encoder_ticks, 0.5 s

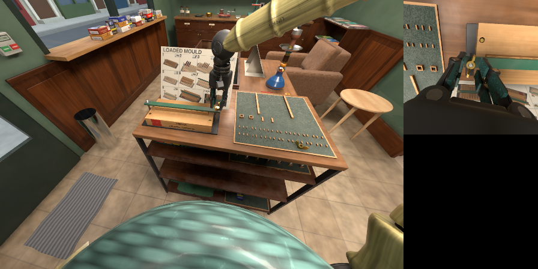R joints 142 16 44 108 137 60 73, 658 5 125, 0 0 -100, 28 96 0, 30. Torso joints 505. Camera 129 10 492, 66 9 -74, 13 -99 0
3660,2233,2554,3272,3608,2726,2882,30,505

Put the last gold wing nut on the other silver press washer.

3694,2359,2551,3346,3546,2777,2706,40,505
